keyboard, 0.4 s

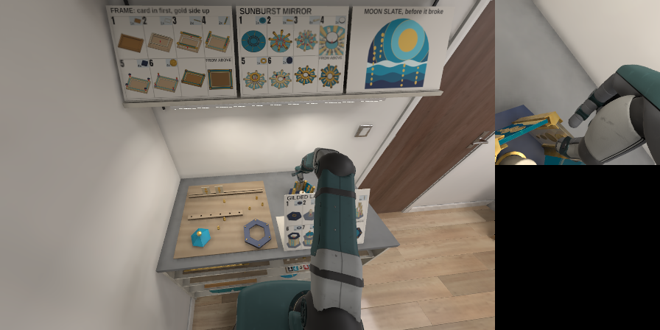R 326 763 687, 20 97 -16, -9 18 98, 7, tips 16 31 125, 15 63 125, 6 43 74. Base. Camera 1706, 0 68 74, 100 0 0

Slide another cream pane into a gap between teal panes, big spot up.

> a76 r19 s4 i2 q1 j2 index 0 1 0
